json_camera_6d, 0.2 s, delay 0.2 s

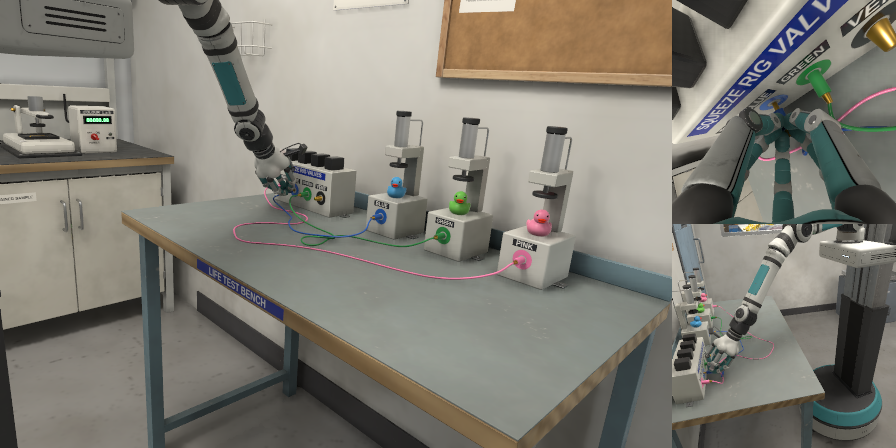R -151 -108 1458, 28 59 75, -67 68 -29, 9, tips 0 -11 146, 10 -3 145, 9 10 147, -9 9 146, -10 -4 145. Base. Camera 358, 7 -96 -27
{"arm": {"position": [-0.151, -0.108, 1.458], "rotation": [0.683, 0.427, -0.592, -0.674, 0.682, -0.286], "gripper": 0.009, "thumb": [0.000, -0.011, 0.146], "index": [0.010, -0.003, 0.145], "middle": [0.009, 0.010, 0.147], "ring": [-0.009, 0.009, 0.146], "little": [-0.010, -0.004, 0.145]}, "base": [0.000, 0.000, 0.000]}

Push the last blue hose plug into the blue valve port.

{"arm": {"position": [-0.148, -0.110, 1.460], "rotation": [0.683, 0.427, -0.592, -0.673, 0.683, -0.284], "gripper": 0.000, "thumb": [0.000, -0.007, 0.144], "index": [0.004, -0.001, 0.142], "middle": [0.003, 0.004, 0.142], "ring": [-0.002, 0.004, 0.142], "little": [-0.004, -0.002, 0.142]}, "base": [0.000, 0.000, 0.000]}
